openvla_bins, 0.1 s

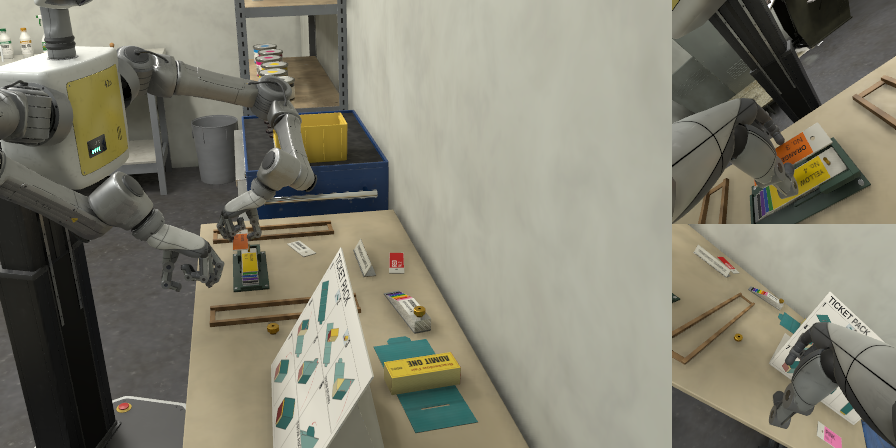R -279 125 1384, 4 92 39, 99 -9 11, 28, tips 15 20 122, 17 82 123, 7 47 80, -11 43 71. L -250 40 1842, 0 90 43, 99 -6 12, 19, tips 16 -26 122, 17 -74 124, 7 -49 68, -11 -47 60. Base. Camera 856, -2 -92 -40

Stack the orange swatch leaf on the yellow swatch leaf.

128 128 128 128 128 128 69 128 128 128 128 128 128 128 128 128 128 128 128 128 128 128 128 128 128 10 128 128 128 128 128 128 128 128 128 128 128 128 128 128 128
